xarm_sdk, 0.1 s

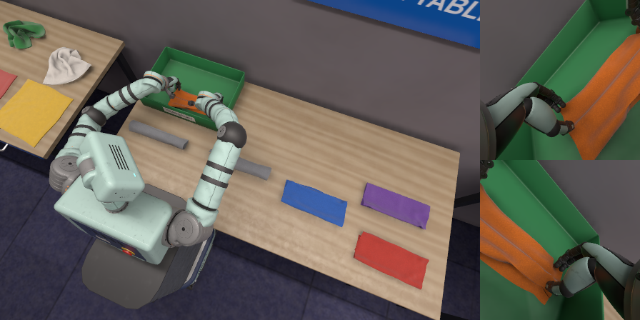R 650 -49 45, -4 0 -100, 100 -1 -4, 29, tips 13 19 104, 18 59 106, 4 62 107. L 650 162 51, -3 0 -100, -100 1 3, 28, tips 13 -19 104, 18 -60 106, 3 -60 106. Base. Camera 85 -398 1122, 32 13 -94, 38 -93 0
right.set_servo_cartesian([650.2, -49.0, 44.9, -177.9, 0.2, 89.6])
right.set_gripper_position(308)
right.move_thumb(12.9, 18.9, 104.2)
right.move_index(17.9, 59.2, 105.6)
right.move_middle(3.8, 62.3, 106.9)
left.set_servo_cartesian([649.9, 161.7, 50.7, 178.2, 0.1, -90.3])
left.set_gripper_position(292)
left.move_thumb(12.6, -19.3, 104.5)
left.move_index(17.9, -59.5, 106.0)
left.move_middle(3.0, -59.6, 105.7)
base.move(0.0, 0.0, 0.0)

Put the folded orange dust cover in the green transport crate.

right.set_servo_cartesian([658.7, -49.0, 47.2, -179.3, 0.3, 89.6])
right.set_gripper_position(300)
right.move_thumb(12.8, 19.1, 104.2)
right.move_index(17.7, 59.2, 106.2)
right.move_middle(3.8, 60.0, 105.8)
left.set_servo_cartesian([659.6, 161.1, 51.7, 179.7, 0.2, -90.3])
left.set_gripper_position(295)
left.move_thumb(13.0, -18.9, 104.6)
left.move_index(17.9, -59.0, 106.1)
left.move_middle(3.0, -59.4, 105.7)
base.move(0.0, 0.1, 0.0)
